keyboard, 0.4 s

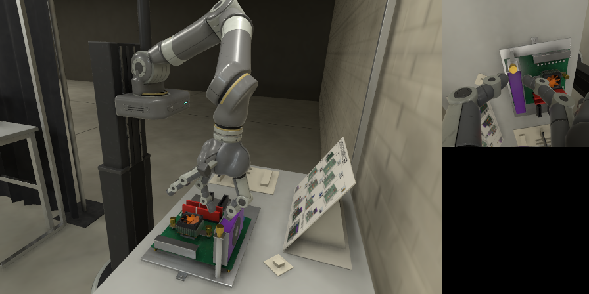R 11 350 544, -5 100 3, -86 -6 50, 23, tips 0 -24 176, 30 124 157, 0 22 178, -30 125 157. Base. Camera 566, 1 34 94, 100 -3 0

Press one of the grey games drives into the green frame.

> r1 B -59 0 0.1
